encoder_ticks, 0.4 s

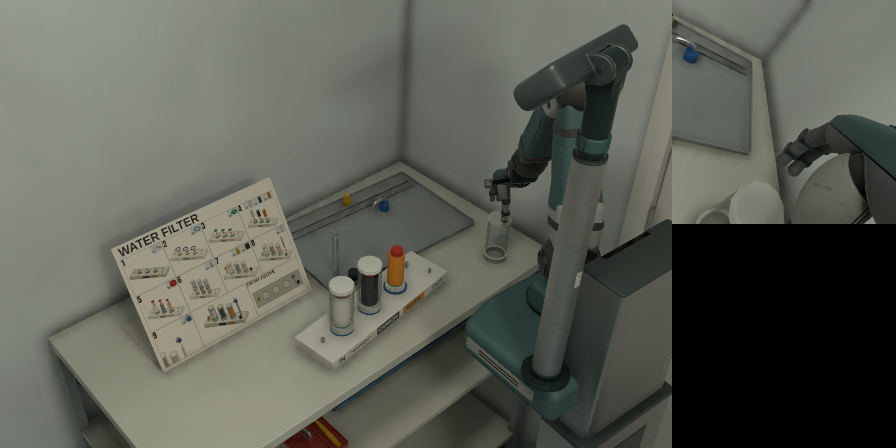R joints 31 10 141 -8 1, 426 -198 160, 0 1 -100, 86 -52 0, 73, tips 15 3 124, 24 90 126, 7 91 126. Torso joints 691. Base. Camera -696 1084 1378, 65 -46 -61, -58 -81 -1
2396,2166,3648,1958,2055,73,15,3,124,24,90,126,7,91,126,691,0,0,2048

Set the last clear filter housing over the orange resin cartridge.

2402,2171,3648,1952,2049,72,15,3,124,24,90,126,7,91,126,691,0,0,2048
